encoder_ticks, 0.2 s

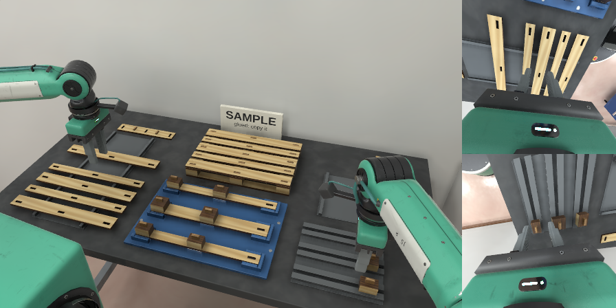R joints 108 76 -109 107 -87 87 -66, 513 -467 88, 1 0 -100, 99 12 1, 39. L joints 98 47 -91 111 96 -92 -20, 542 204 128, 0 0 -100, -99 -11 0, 34. Torso joints 548. Base. Camera -54 -440 731, 73 33 -60, 40 -91 -1
3279,2918,809,3270,1063,3039,1292,39,3161,2582,1007,3306,3143,1005,1821,34,548,0,0,2048

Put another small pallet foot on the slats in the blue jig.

3261,2946,806,3259,1046,3027,1256,39,3161,2582,1007,3305,3143,1005,1820,34,548,0,0,2048
